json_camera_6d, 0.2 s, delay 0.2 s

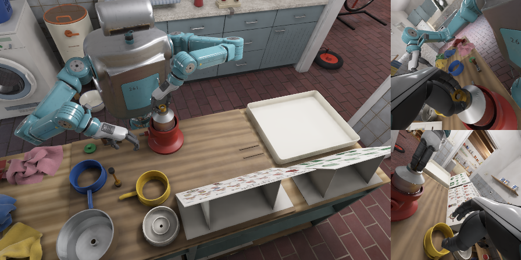R -261 62 842, 13 62 77, 99 -3 -14, 58, tips 15 11 124, 24 83 125, 6 84 126. L -142 -100 971, -4 61 79, 83 -42 36, 26, tips 15 -27 124, 24 -68 125, 6 -68 125. Base. Camera 1767, 4 -61 -79
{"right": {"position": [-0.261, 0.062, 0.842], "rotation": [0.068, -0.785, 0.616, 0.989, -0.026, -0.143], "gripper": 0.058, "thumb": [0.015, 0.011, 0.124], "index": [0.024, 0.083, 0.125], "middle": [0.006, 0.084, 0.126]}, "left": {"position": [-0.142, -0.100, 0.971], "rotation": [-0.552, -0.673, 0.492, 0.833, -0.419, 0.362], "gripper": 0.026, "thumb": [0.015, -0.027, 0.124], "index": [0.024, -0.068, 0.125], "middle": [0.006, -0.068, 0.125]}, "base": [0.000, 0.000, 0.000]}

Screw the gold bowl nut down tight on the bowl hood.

{"right": {"position": [-0.261, 0.062, 0.842], "rotation": [0.068, -0.785, 0.615, 0.989, -0.026, -0.143], "gripper": 0.059, "thumb": [0.015, 0.010, 0.124], "index": [0.024, 0.083, 0.125], "middle": [0.006, 0.084, 0.126]}, "left": {"position": [-0.143, -0.100, 0.971], "rotation": [0.249, -0.760, 0.601, 0.968, 0.220, -0.124], "gripper": 0.011, "thumb": [0.015, -0.035, 0.122], "index": [0.023, -0.064, 0.124], "middle": [0.006, -0.064, 0.124]}, "base": [0.000, 0.000, 0.000]}
